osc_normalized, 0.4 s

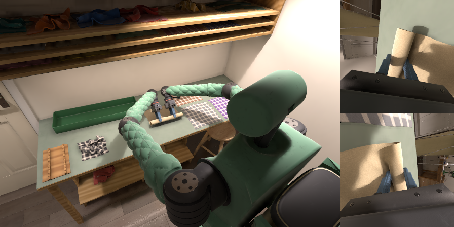R 791 -192 38, -74 7 -67, -67 6 74, 33. L 806 -72 38, -74 7 -67, 67 -6 -74, 34. Base. Camera -77 426 1045, 61 -41 -68, -52 -85 4

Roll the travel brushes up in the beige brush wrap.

[-0.007, -0.004, 0.007, 0.000, 0.000, 0.000, 0.12, 0.000, 0.000, 0.000, 0.000, 0.000, 0.000, 0.43, 0.000, 0.000, 0.000]
